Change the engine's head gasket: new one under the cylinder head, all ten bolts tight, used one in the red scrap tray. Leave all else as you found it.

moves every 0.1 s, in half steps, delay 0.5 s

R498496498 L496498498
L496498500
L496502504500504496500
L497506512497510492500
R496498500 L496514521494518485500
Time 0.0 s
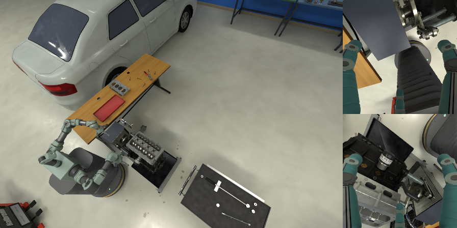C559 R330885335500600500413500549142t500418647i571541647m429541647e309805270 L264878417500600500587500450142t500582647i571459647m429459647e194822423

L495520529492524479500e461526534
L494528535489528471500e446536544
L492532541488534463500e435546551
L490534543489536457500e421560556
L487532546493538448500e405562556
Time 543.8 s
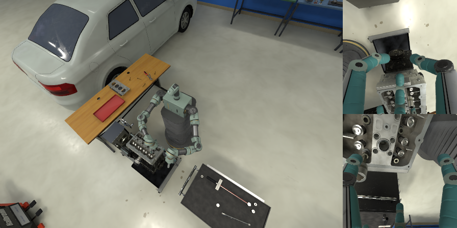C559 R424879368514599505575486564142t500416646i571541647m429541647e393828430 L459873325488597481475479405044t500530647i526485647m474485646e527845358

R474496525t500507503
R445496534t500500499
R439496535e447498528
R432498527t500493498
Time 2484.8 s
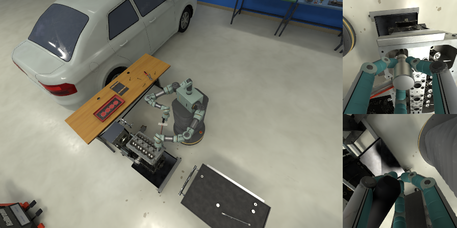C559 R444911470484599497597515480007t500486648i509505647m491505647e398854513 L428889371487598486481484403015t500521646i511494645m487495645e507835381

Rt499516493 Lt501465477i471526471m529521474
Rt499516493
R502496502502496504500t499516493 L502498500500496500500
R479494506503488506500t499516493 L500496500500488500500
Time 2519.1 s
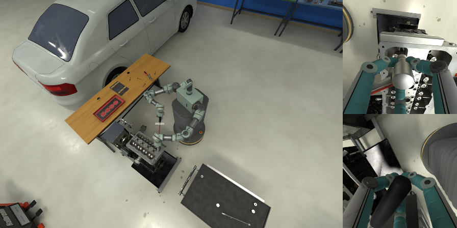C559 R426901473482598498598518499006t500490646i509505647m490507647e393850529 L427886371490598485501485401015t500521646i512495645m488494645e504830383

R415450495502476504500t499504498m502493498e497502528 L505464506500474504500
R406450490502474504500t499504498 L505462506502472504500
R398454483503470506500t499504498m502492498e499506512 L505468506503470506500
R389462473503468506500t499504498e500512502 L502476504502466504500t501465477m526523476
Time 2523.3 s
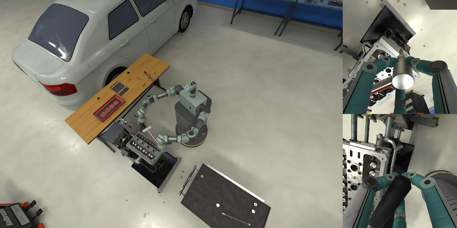C559 R376879441476597490576525561005t500490647i509505647m491505647e403850510 L441873361491598485563494422015t500521646i512495645m488494645e517818376

Rt499506497m503493497 B500509503
Rt499506497 B499508503
Rt499506497 L502494502 B499507502
Rt499506497 B499506502
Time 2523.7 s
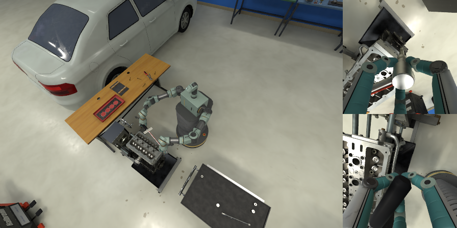C559 R380879435477597490575525561004t500490646i509505647m492505646e407850505 L445873356491598485563494423015t500521646i512495645m488494645e522818372

Rt499506497 B500505502
Rt499506497 B500504501
Rt499506497m503493498 B500503501
Rt499506498
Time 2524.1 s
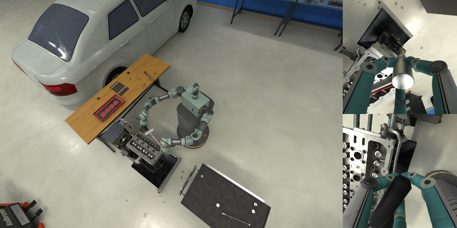C559 R383879432477597489574525562004t500490646i509505647m491505646e409850502 L449873353491598485564494423015t500521646i512495645m488494645e525818370

Rt499506498 B500501501
Rt499506498 B500501500
Rt499506497 B500502500
Rt499506497 B500503500
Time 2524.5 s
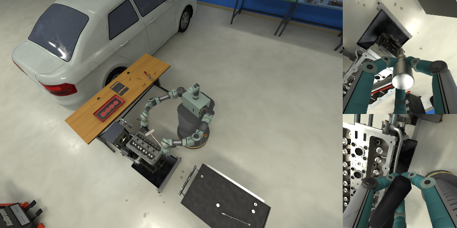C559 R385879430477597489574525562004t500490646i509505647m491505646e410850500 L451873351491598485564494424015t500521646i512495645m488494645e527818368

Rt499506497m504492497 B500504501
Rt499506497 B499505502
Rt499506497 B499506502
Rt499505497m504491497 B499507502
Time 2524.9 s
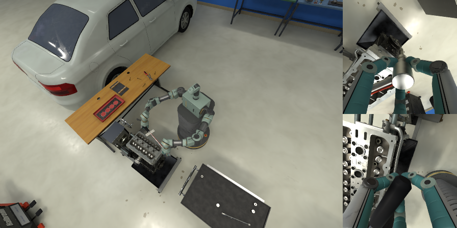C559 R385879429477597489574525562005t500490647i509505647m491506647e411850499 L451873351491598485565494424015t500521646i512495645m488494645e528818368

Rt499505497 B500507502
Rt499505497 B500508503
Rt499506497 B499509503
Rt499506497 Lt501465477m525524476 B499510503
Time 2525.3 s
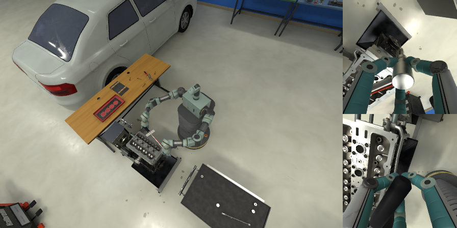C559 R386879428477597489574525563005t500490646i509505647m491506647e412850498 L453873350492598485565494424015t500521646i512495645m488494645e529818367

Rt499506498 Lt501465477 B499511503
Rt499506498 Lt501465477 B499511504
Rt499506498m504492497 Lt501465477 B499512504
Rt499507497 Lt501465477 B499511504
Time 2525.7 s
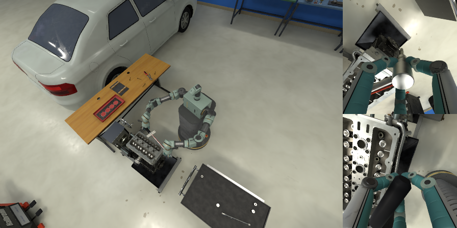C559 R389879424477597489573525563005t500490646i509505647m491505647e414850494 L456873347492598485565494425015t500521646i512495645m488494645e533818364

Rt499507497 Lt501465477 B499512503
Rt499507497 Lt501465477 B499511504
Rt499507497 Lt501465477 B499512504
Rt499507497m504492497 Lt501465477 B499511504
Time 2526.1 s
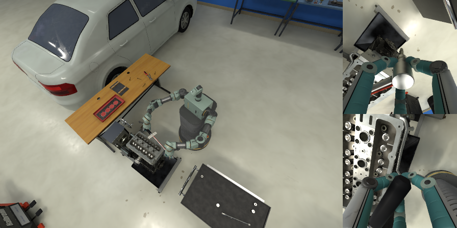C559 R393879420477597489573525564005t500489647i509505647m491505647e418850490 L461873343492598485566494425015t500521646i512495645m488494645e537818361

Rt499507497 Lt501465477 B499511503
Rt499507497 Lt501465477 B500510503
Rt499507497 Lt501465477 B500510503
Rt499507497 Lt501465477 B499510503
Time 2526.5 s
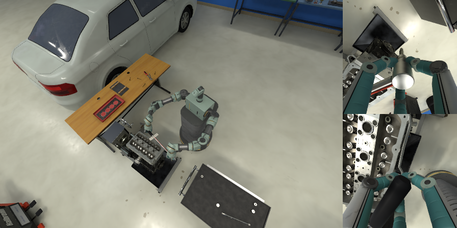C559 R396879416477597489572525565005t500490647i509505647m491505647e420850487 L465873339492598485567494426015t500521646i512495645m488494645e541818358

Rt499507497 Lt501465477 B499509503
Rt499507497 Lt501465477 B499508502
Rt499507497 Lt501465477 B500506502
Rt499507497 Lt501465477 B500505502
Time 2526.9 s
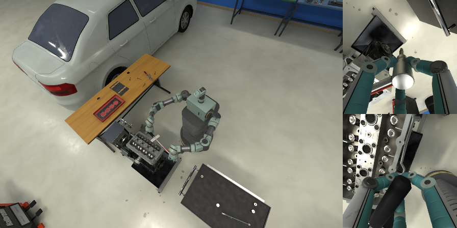C559 R400879412477597488572525565005t500490647i509505647m491505647e423850483 L470873336492598484567494426015t500521646i512495645m488494645e545818355

Rt499507497 Lt501465477 B500504502
Rt499507496 Lt501465477 B499504501
Rt499507496m504492496 Lt501465477
Rt499507496 Lt501465477
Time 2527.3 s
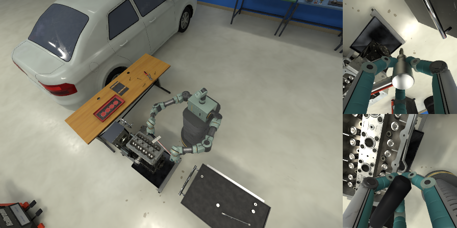C559 R404879408477597488571525566005t500490647i509505647m491505647e426850479 L474873332492598484568494427015t500521646i512495645m488494645e549818352

Rt499506497 Lt501465477 B500501500
Rt499506497 Lt501465477
Rt499506497 Lt501465477 B500502501
Rt499506497 Lt501465477 B500503501
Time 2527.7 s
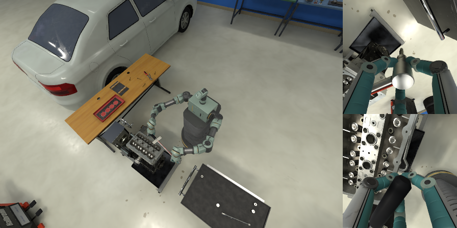C559 R405879406477597488571525566004t500490646i509505647m491505647e428850477 L475873331492598484568494427015t500521646i512495645m488494645e551818352

Rt499506497m503492498 Lt501465477 B500505502
Rt499506497 Lt501465477 B500506502
Rt499506498 Lt501465477 B500507502
Rt499506498 Lt501465477 B499507502
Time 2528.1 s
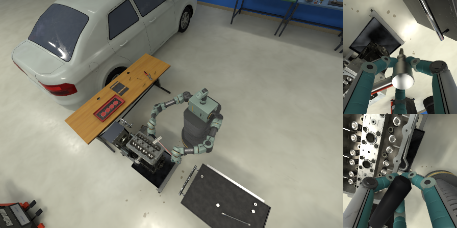C559 R406879406477597488571525566004t500490646i509505647m492505646e428850477 L476873331492598484568494427015t500521646i512495645m488494645e551818351

Rt499506497m504492497 Lt501465477 B499508502
Rt499506497 Lt501465477 B499509503
Rt499506497 Lt501465477 B499510503
Rt499506497 Lt501465477 B499510504
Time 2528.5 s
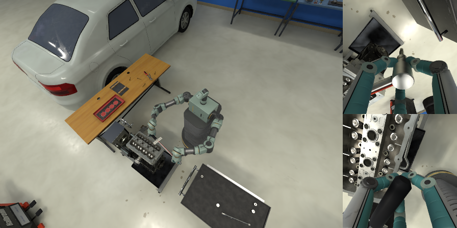C559 R407879404477597488570525567004t500490646i509505647m491505647e429850475 L478873329492598484569494428015t500521646i512495645m488494645e553818350

Rt499506497 Lt501465477 B499511504
Rt499506497 Lt501465477 B500512504
Rt499506497 Lt501465477 B499512503
Rt499506497 Lt501465477 B499511503
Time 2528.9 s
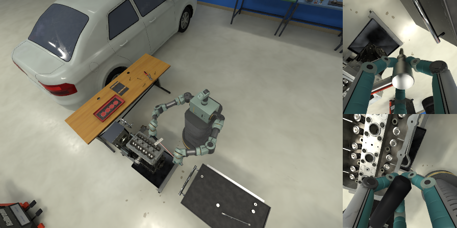C559 R410879401478597488570525567005t500490646i509505647m491505647e432850472 L482873326492598484569494428015t500521646i512495645m488494645e557818347

Rt499506498 Lt501465477 B499511504
Rt499506498 Lt501465477 B499512504
Rt499506498 Lt501465477 B499512504
Rt499507497 Lt501465477 B499511503
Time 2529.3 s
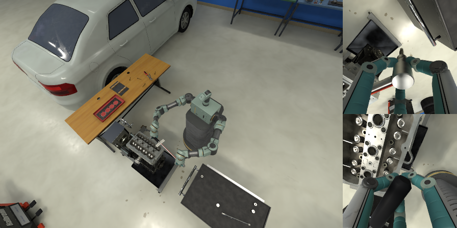C559 R415879396478597487569525568005t500490646i509505647m491505647e436850467 L487873323493598484570494429015t500521646i512495645m488494645e562818344

Rt499507497 Lt501465477 B500511503
Rt499507497 Lt501465477 B499511503
Rt499507497 Lt501465477 B499510503
Rt499507496m505492496 Lt501465477 B499509503
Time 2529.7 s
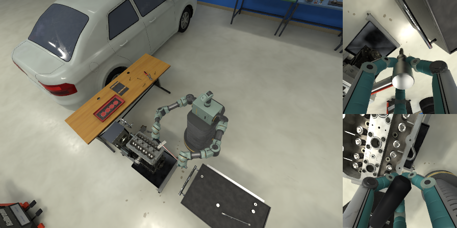C559 R419879392478597487569525568005t500490647i509505647m491505647e439850463 L491873319493598484571494429015t500521646i512495645m488494645e567818342

Rt499506496 Lt501465477 B500508503
Rt499506496 Lt501465477 B499507503
Rt499506497 Lt501465477 B499506502
Rt499506497m504492497 Lt501466477 B500506501
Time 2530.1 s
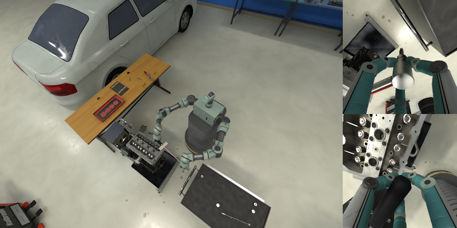C559 R422879388478597487568525569005t500490647i509505647m491505647e442850460 L496873316493598484571494430015t500521646i512495645m488494645e570818339

Rt499506498 Lt501465477i468523468 B500505501
Rt499506498 Lt501465477 B500503501
Rt499506498 Lt501465477 B500502501
Rt499506497m503492497 Lt501466477
